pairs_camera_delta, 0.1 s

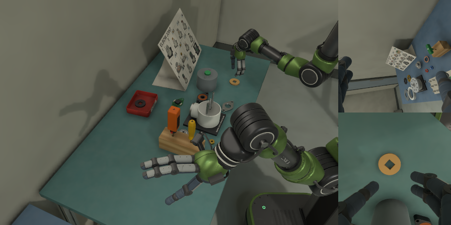R 358 -228 1628, 0 73 68, 26 66 -71, 49, tips 0 -34 146, 12 33 146, -12 33 147. L -18 160 660, -92 39 5, 30 62 72, 126, tips 0 75 145, 12 -74 147, -12 -74 147. Base. Camera 1888, 0 -72 -70

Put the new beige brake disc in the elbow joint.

R: position x=+10 y=+13 z=+19 rotation rx=+0.5 ry=+1.2 rz=+0.9 grip=+1 thumb thumb_x=+0 thumb_y=+0 thumb_z=-1 index index_x=+0 index_y=+0 index_z=+1 middle middle_x=+0 middle_y=+0 middle_z=+0 | L: position x=+0 y=+0 z=+0 rotation rx=+0.0 ry=+0.0 rz=-0.1 | base forward=+0 left=+0 turn_left=+0.0
